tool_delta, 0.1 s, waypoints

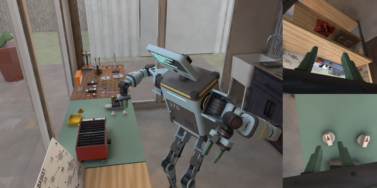R -156 965 1685, -1 100 -1, -91 -1 -42, 35. L 332 752 820, -45 87 -23, 46 0 -89, 54. Base. Camera 1840, 0 45 90, 100 0 0

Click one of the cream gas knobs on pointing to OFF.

R502498518500500500493 L500500500499500500500 B500500500
